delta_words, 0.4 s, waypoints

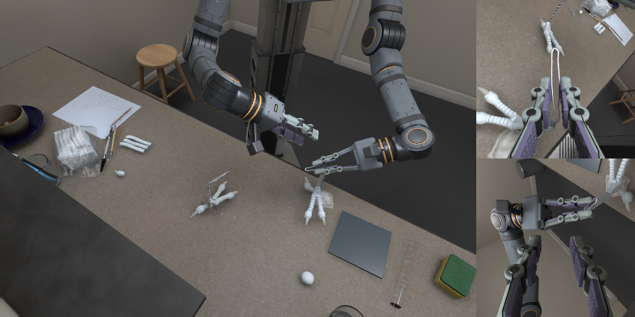R 165 473 449, 83 55 0, -52 79 34, 36. L 235 589 449, -86 50 6, -23 -49 84, 10. Camera 1535, 2 78 63, 100 -2 0

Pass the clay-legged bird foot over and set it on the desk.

R right 0 L left 2 down 29 tipaway 0 close 9
